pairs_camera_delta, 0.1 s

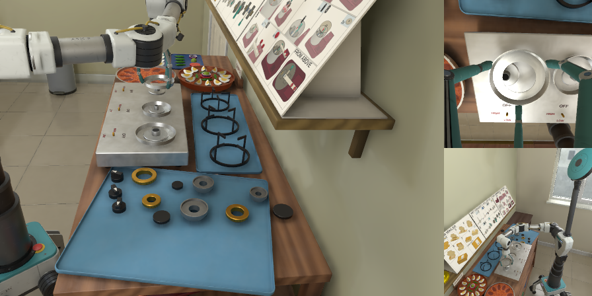R -245 -263 1407, -7 85 52, -35 47 -81, 110, tips 0 -59 199, 55 32 199, -53 32 200. Base. Camera 665, 8 -85 -53

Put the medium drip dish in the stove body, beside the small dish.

position x=-13 y=-1 z=+36 rotation rx=+0.4 ry=-0.1 rz=+0.2 grip=-15 thumb thumb_x=+0 thumb_y=+17 thumb_z=-1 index index_x=-23 index_y=-15 index_z=-1 middle middle_x=+23 middle_y=-12 middle_z=-1 | base forward=+0 left=+0 turn_left=+0.0
